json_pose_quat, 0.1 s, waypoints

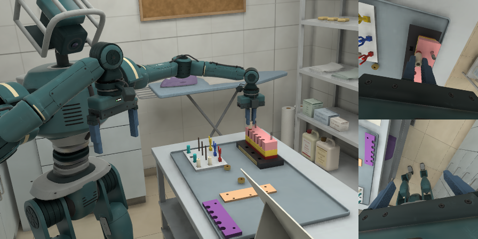R 397 -128 1229, 0 0 -100, 0 -100 0, 110. L 322 705 996, -2 0 -100, 61 79 -1, 14. Base. Camera 1064 -689 1573, -60 73 -33, 78 62 -6
{"right": {"position": [0.397, -0.128, 1.229], "rotation": [0.000, -1.000, 0.000, 0.000], "gripper": 0.110}, "left": {"position": [0.322, 0.705, 0.996], "rotation": [0.008, -0.323, -0.947, 0.002], "gripper": 0.014}, "base": [0.000, 0.000, 0.000]}

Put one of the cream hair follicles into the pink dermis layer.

{"right": {"position": [0.396, -0.128, 1.229]}, "left": {"rotation": [0.004, -0.325, -0.946, -0.001], "gripper": 0.009}}
